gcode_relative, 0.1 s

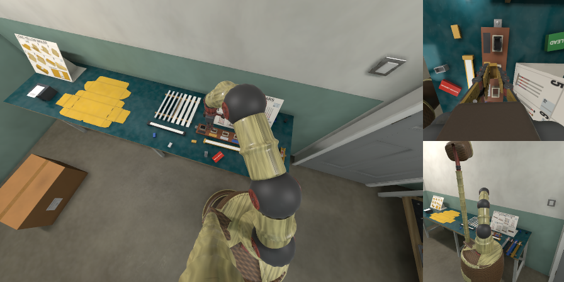R 453 492 837, -1 1 -100, 95 30 0, 19. Base. Head 31 66. Camera 28 229 1723, 34 21 -92, 52 -85 0

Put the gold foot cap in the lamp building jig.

G91 G1 X4.1 Y-4.9 Z-6.1 A0.0 B-0.1 C-0.9 S9.9
